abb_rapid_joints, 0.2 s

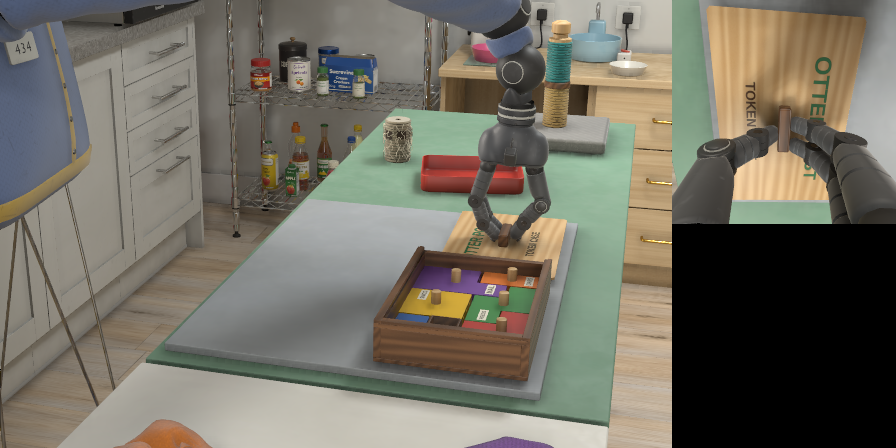R joints 103 -4 -120 65 -67 26 -13, 880 155 48, -3 0 -100, -99 11 3, 11, tips 0 -18 177, 15 16 178, -15 16 178. Torso joints 612. Camera 889 -1516 643, -16 93 -34, 98 17 0
MoveAbsJ [102.6,-3.7,-119.9,65.1,-67.1,25.6,-13.2], vmax, fine, tool0;
g_MoveTo 11.1;
Set_thumb [0.0,-17.6,176.5];
Set_index [15.2,15.6,178.1];
Set_middle [-15.2,16.4,177.7];
Set_torso [612.4];

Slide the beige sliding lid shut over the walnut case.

g_MoveTo 0.0;
Set_thumb [0.0,-5.3,172.1];
Set_index [15.2,5.5,175.1];
Set_middle [-15.2,9.3,175.5];
